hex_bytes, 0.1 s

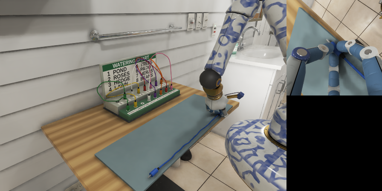R 348 418 720, 44 79 43, -55 61 -56, 9, tips 0 -10 146, 12 6 147, -13 6 146. Base. Camera 446, -1 42 91, 100 1 0

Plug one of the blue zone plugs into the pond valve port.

7C47917658067F8807FFF800800800800800800800800800800800800
